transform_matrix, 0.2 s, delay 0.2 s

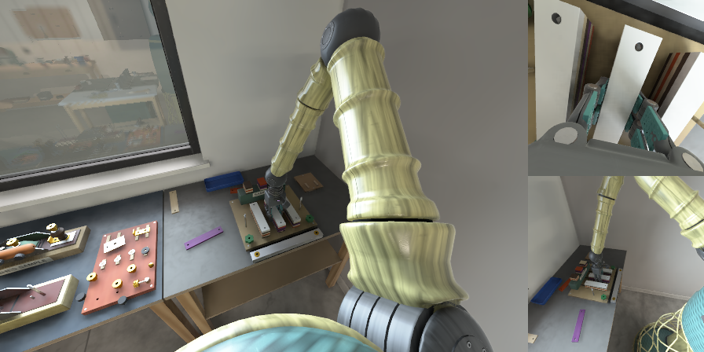R 600 -421 28, 0 0 -100, 21 98 0, 36. Base. Camera 122 -48 757, 65 -43 -63, -55 -83 0
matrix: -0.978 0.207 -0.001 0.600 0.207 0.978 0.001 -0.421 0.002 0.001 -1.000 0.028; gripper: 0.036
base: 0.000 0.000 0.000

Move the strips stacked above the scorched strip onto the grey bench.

matrix: -0.978 0.207 -0.002 0.599 0.207 0.978 0.001 -0.421 0.002 0.000 -1.000 0.037; gripper: 0.025
